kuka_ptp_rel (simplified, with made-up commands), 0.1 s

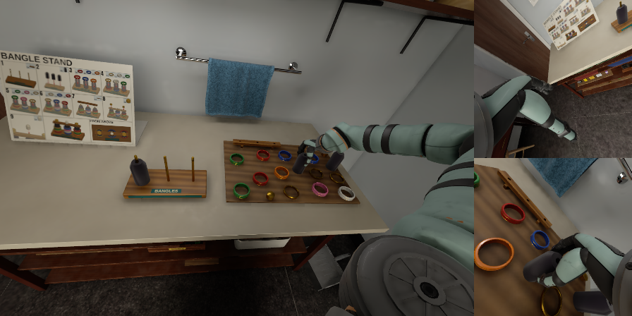R joints 92 115 -113 95 -107 28 -145, 432 -635 70, 0 0 -100, 87 -50 -1, 41, tips 13 11 105, 18 65 105, 3 64 105. L joints -24 84 79 131 134 -112 69, 337 399 306, 0 0 -100, -100 0 0, 81, tips 13 10 103, 18 -89 104, 3 -90 105. Torso joints 160. Base. Head -37 31. Camera 188 -54 519, 55 -51 -66, -58 -80 14

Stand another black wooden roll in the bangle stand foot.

R: GRIP(22.9)
R: SET_thumb({thumb_x 1.1, thumb_y 7.5, thumb_z -3.2})
R: SET_index({index_x -0.2, index_y -4.3, index_z -2.1})
R: SET_middle({middle_x 0.0, middle_y -2.3, middle_z -1.1})
